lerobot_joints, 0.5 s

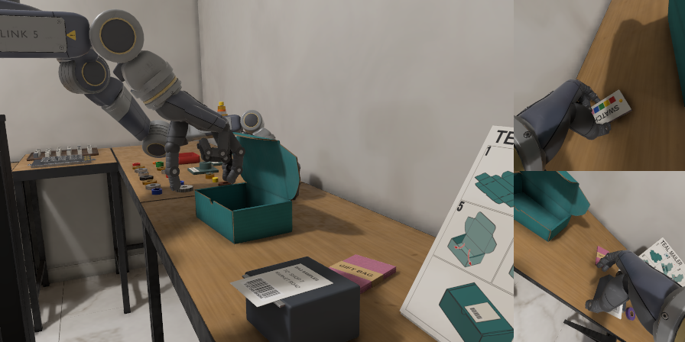R joints 68 96 -90 97 101 -52 -8, 514 -252 955, 1 -1 -100, 81 59 1, 73, tips 15 3 124, 24 91 125, 7 91 125, -10 40 66, -21 39 59. L joints 55 50 -59 66 60 -63 -25, 593 341 775, -2 -5 -100, -94 34 0, 29, tips 15 -15 124, 14 -75 125, 6 -44 67, -10 -40 60, -21 -40 54. Torso joints 514. Base. Camera 692 -899 1095, -14 97 -20, 99 14 -3
{"right_j1.pos": 67.9, "right_j2.pos": 96.4, "right_j3.pos": -89.9, "right_j4.pos": 97.3, "right_j5.pos": 100.8, "right_j6.pos": -52.0, "right_j7.pos": -8.5, "right_grip.pos": 76, "right_thumb_x.pos": 14.7, "right_thumb_y.pos": 3.0, "right_thumb_z.pos": 124.5, "right_index_x.pos": 24.1, "right_index_y.pos": 91.0, "right_index_z.pos": 125.4, "right_middle_x.pos": 6.6, "right_middle_y.pos": 91.0, "right_middle_z.pos": 125.3, "right_ring_x.pos": -10.0, "right_ring_y.pos": 40.2, "right_ring_z.pos": 66.4, "right_little_x.pos": -21.4, "right_little_y.pos": 38.8, "right_little_z.pos": 59.4, "left_j1.pos": 54.7, "left_j2.pos": 50.5, "left_j3.pos": -58.8, "left_j4.pos": 65.9, "left_j5.pos": 59.7, "left_j6.pos": -63.0, "left_j7.pos": -25.4, "left_grip.pos": 30, "left_thumb_x.pos": 15.1, "left_thumb_y.pos": -15.5, "left_thumb_z.pos": 124.2, "left_index_x.pos": 14.4, "left_index_y.pos": -74.6, "left_index_z.pos": 124.8, "left_middle_x.pos": 6.2, "left_middle_y.pos": -43.8, "left_middle_z.pos": 67.3, "left_ring_x.pos": -9.8, "left_ring_y.pos": -40.2, "left_ring_z.pos": 60.0, "left_little_x.pos": -21.1, "left_little_y.pos": -39.7, "left_little_z.pos": 54.3, "t1.pos": 514.2, "forward.pos": 0.0, "left.pos": 0.0, "turn_left.pos": 0.0}

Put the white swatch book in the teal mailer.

{"right_j1.pos": 67.9, "right_j2.pos": 96.4, "right_j3.pos": -89.9, "right_j4.pos": 97.3, "right_j5.pos": 100.8, "right_j6.pos": -52.0, "right_j7.pos": -8.5, "right_grip.pos": 76, "right_thumb_x.pos": 14.7, "right_thumb_y.pos": 3.0, "right_thumb_z.pos": 124.5, "right_index_x.pos": 24.1, "right_index_y.pos": 90.9, "right_index_z.pos": 125.5, "right_middle_x.pos": 6.6, "right_middle_y.pos": 90.8, "right_middle_z.pos": 125.3, "right_ring_x.pos": -10.1, "right_ring_y.pos": 40.2, "right_ring_z.pos": 66.5, "right_little_x.pos": -20.8, "right_little_y.pos": 38.9, "right_little_z.pos": 59.1, "left_j1.pos": 58.6, "left_j2.pos": 55.7, "left_j3.pos": -56.0, "left_j4.pos": 74.2, "left_j5.pos": 60.4, "left_j6.pos": -72.1, "left_j7.pos": -19.0, "left_grip.pos": 15, "left_thumb_x.pos": 15.5, "left_thumb_y.pos": -27.5, "left_thumb_z.pos": 122.8, "left_index_x.pos": 16.6, "left_index_y.pos": -61.6, "left_index_z.pos": 123.0, "left_middle_x.pos": 6.2, "left_middle_y.pos": -44.3, "left_middle_z.pos": 63.3, "left_ring_x.pos": -9.8, "left_ring_y.pos": -41.3, "left_ring_z.pos": 57.2, "left_little_x.pos": -21.2, "left_little_y.pos": -40.8, "left_little_z.pos": 51.3, "t1.pos": 514.1, "forward.pos": 0.0, "left.pos": 0.0, "turn_left.pos": 0.0}
